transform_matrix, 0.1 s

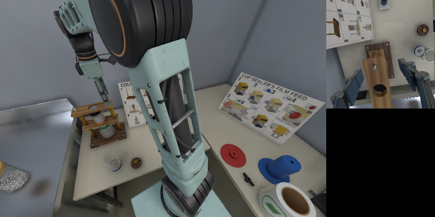R 495 125 316, 1 0 -100, -100 6 -1, 78. Base. Camera -9 96 670, 61 -34 -71, -48 -88 0
matrix: -0.061 -0.998 0.007 0.495 -0.998 0.061 0.000 0.125 0.000 -0.007 -1.000 0.316; gripper: 0.078
base: 0.000 0.000 0.000

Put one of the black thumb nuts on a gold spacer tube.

matrix: -0.035 -0.999 0.007 0.479 -0.999 0.035 0.000 0.082 0.000 -0.007 -1.000 0.290
